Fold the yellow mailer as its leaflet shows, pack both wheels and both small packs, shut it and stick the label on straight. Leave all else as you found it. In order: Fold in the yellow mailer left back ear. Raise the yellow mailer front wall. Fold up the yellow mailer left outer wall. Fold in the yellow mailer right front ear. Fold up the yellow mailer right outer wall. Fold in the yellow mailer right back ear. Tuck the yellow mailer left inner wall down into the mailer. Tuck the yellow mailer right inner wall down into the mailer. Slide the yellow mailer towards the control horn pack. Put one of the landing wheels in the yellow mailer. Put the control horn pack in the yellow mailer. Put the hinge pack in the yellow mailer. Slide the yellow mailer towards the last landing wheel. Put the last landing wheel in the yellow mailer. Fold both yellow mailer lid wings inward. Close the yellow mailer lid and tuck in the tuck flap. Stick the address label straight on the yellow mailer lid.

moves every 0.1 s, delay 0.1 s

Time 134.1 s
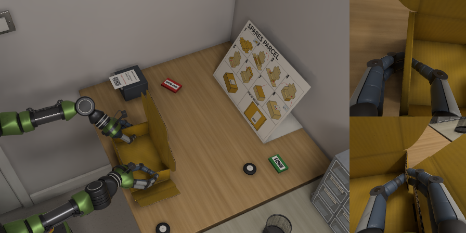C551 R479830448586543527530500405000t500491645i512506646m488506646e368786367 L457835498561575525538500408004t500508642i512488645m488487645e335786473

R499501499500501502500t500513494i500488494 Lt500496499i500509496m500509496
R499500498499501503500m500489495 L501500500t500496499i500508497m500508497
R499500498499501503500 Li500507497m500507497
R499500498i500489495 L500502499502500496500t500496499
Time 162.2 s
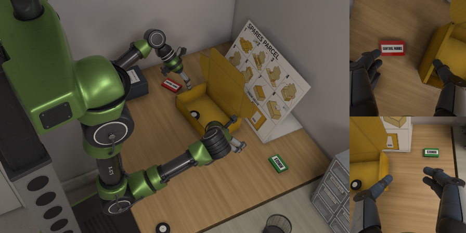C551 R552803470555574538556501417064t500459646i512540646m488540646e453786407 L501819560514598516575500434111t500565645i512437646m488437647e413784513

R500499498500501499500
hold
R499499498
L499499500
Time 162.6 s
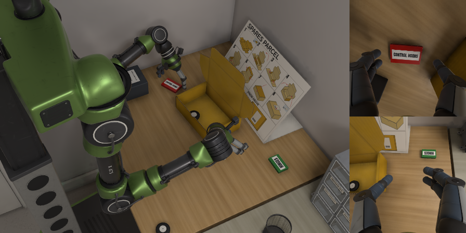C551 R553803469556574537555500417064t500459646i512540646m488540646e452786407 L496830569503600505579501439110t500564645i512437646m488437647e417782519

hold
L499505501t500491500i500509500m500509500
L500515501t500487500i500512500m500512500
L499522500t500488500i500512500m500512500
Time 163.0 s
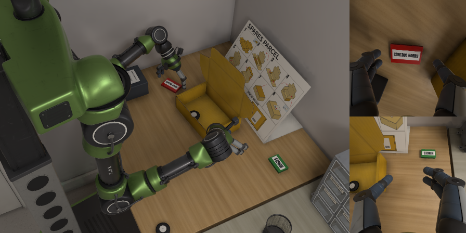C551 R553803469557573537555500417064t500459646i512540646m488540646e452786407 L496830569503600506580501439107t500562645i512439647m488439647e417782519

L499525499t500488500i500512500m500512500
L499519499t500497500i500503500m500503500
L500512499t500490500i500508500m500507500
Lt500499500i500501500m500501500
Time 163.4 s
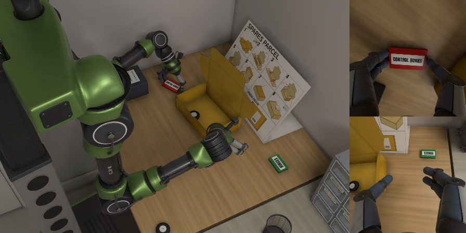C551 R553803469557573537555500417064t500459646i512540646m488540646e452786407 L496837569503600506579501439079t500548645i512452646m488453647e416782519

Lt500491500i500507500m500507500
L499504500t500483499i500512500m500514500
Lt500478498i500517499m500519499
hold
Lt500478497i500519498m500519499
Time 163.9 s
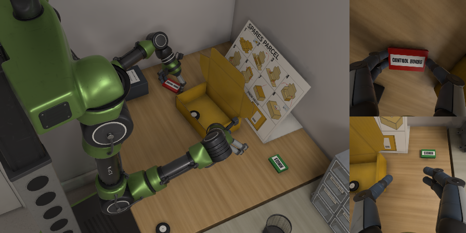C551 R552803468557573537555500417064t500459646i512540646m488540646e452786407 L497837569503600506579501439075t500546645i512454647m488454646e417782519

hold
Lm500518499
Lt500480498i500518499
Lt500481498i500517499m500517499
Li500516499m500516499
Lt500482498
L498502500
L498491500
L499477498501501500500
L503459492502502498500
L508448483505504495500t500483499i500515499m500515500
L515449468509506491500
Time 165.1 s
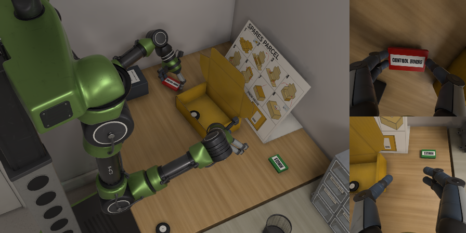C551 R553803469557574537555500417064t500459646i512540646m488540646e452786407 L497832569503600506579501439074t500545645i512454646m488454646e416782518

L524456454513509487500
L533466443514512485500t500481498i500516499m500516499
L541474437514513485500t500479498i500517499m500517499
L548482436511514487500i500518499
